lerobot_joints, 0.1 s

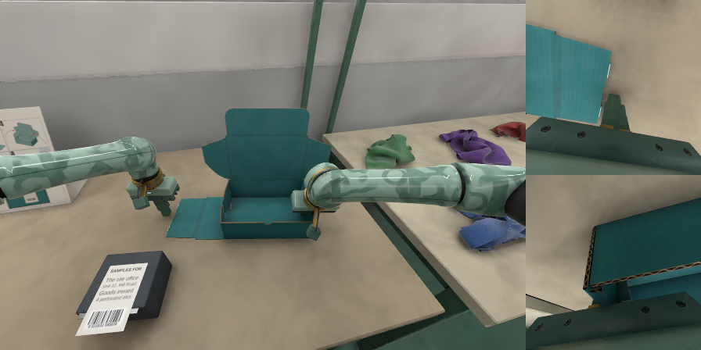R joints 98 33 -104 106 81 -83 106, 557 -128 822, 41 1 -91, 0 100 0, 9. L joints 101 47 -104 89 116 -89 68, 556 291 822, 0 -1 -100, -1 100 -1, 0. Torso joints 240. Base. Head 0 41. Camera 192 1 1282, 76 0 -65, 0 -100 0
{"right_j1.pos": 97.6, "right_j2.pos": 33.5, "right_j3.pos": -103.7, "right_j4.pos": 106.4, "right_j5.pos": 80.6, "right_j6.pos": -83.2, "right_j7.pos": 105.7, "right_grip.pos": 8, "left_j1.pos": 101.1, "left_j2.pos": 47.5, "left_j3.pos": -104.2, "left_j4.pos": 88.5, "left_j5.pos": 115.9, "left_j6.pos": -88.9, "left_j7.pos": 67.9, "left_grip.pos": 0, "t1.pos": 239.6, "forward.pos": 0.0, "left.pos": 0.0, "turn_left.pos": 0.0, "pan.pos": 0.1, "tilt.pos": 40.9}

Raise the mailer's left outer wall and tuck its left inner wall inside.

{"right_j1.pos": 96.7, "right_j2.pos": 33.5, "right_j3.pos": -104.0, "right_j4.pos": 106.2, "right_j5.pos": 78.1, "right_j6.pos": -82.5, "right_j7.pos": 106.0, "right_grip.pos": 0, "left_j1.pos": 98.9, "left_j2.pos": 47.0, "left_j3.pos": -104.1, "left_j4.pos": 87.3, "left_j5.pos": 113.9, "left_j6.pos": -86.9, "left_j7.pos": 66.4, "left_grip.pos": 0, "t1.pos": 239.3, "forward.pos": 0.0, "left.pos": 0.1, "turn_left.pos": 0.0, "pan.pos": -0.1, "tilt.pos": 41.0}
